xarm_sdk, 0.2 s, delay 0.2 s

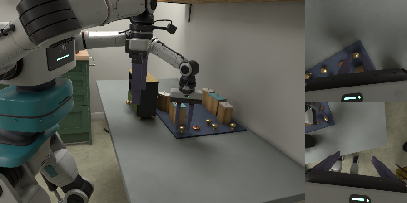R 430 -97 260, 0 0 -100, 0 -100 0, 128. L 595 144 35, 0 0 -100, -100 -2 0, 37. Base. Camera 516 -782 497, -6 93 -36, 99 9 6
right.set_servo_cartesian([430.0, -97.0, 260.2, -179.9, -0.1, -0.1])
right.set_gripper_position(850)
left.set_servo_cartesian([595.2, 144.5, 35.2, 179.8, -0.1, -88.6])
left.set_gripper_position(243)
base.move(0.0, 0.0, 0.0)

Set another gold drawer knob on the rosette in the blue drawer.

right.set_servo_cartesian([429.8, -97.0, 260.3, -179.9, -0.1, 0.0])
left.set_servo_cartesian([595.2, 144.5, 27.2, 180.0, -0.2, -88.7])
base.move(-0.1, 0.0, 0.0)
